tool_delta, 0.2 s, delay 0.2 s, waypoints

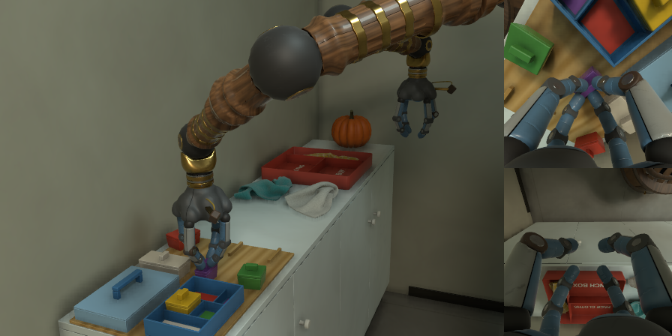R 527 444 1806, 0 100 0, -94 0 -33, 51, tips 0 -35 179, 35 0 179, 0 35 179, -35 0 179. L -129 566 1155, 0 100 1, -43 0 -90, 23, tips 0 22 179, 13 0 179, 0 -21 179, -13 0 179. Base. Camera 1391, -1 29 96, 100 4 0

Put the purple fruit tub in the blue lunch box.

R500500500500500500501t500500500i500500500m500501500r500500500 L500500493499500501486t500492496i486500492m500511495r512500493 B500500500
